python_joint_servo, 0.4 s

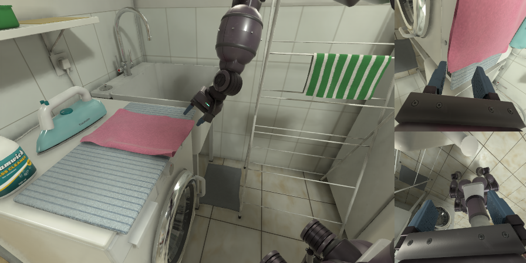R joints 88 27 -77 106 -94 86 -83, 453 73 1070, 0 0 -100, 0 -100 0, 94. L joints -6 107 -109 120 0 -42 -46, -175 636 907, -45 46 -76, -53 55 65, 50. Torso joints 282. Camera -451 108 1260, 39 72 -58, 87 -49 -2
right.servo_j([1.532, 0.473, -1.341, 1.857, -1.632, 1.504, -1.456])
right.gripper.move(0.094)
left.servo_j([-0.107, 1.861, -1.895, 2.088, 0.004, -0.736, -0.807])
left.gripper.move(0.050)
torso.move(0.282)

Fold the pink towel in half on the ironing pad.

left.servo_j([-0.093, 1.763, -1.877, 2.007, 0.068, -0.745, -0.825])
